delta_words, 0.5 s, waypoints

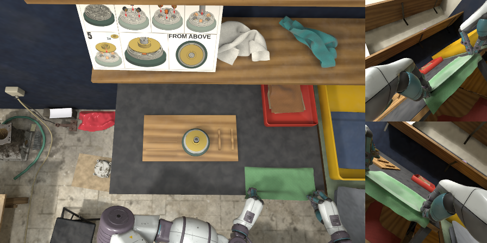R 566 1174 -35, -4 89 46, -7 -46 89, 0, tips 20 53 153, 32 63 155, 6 64 153. L 309 1172 -21, 24 83 51, -34 56 -75, 0, tips 19 -49 154, 31 -60 154, 5 -61 154. Base. Camera 1209, 0 97 26, 100 0 0

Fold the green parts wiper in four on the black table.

R right 1 down 9 near 10 tipaway 1 cw 1 open 1t503520491i497485494m500496498 L down 9 near 16 tipaway 2 cw 5t504475491i498514494m501507496 B500500500
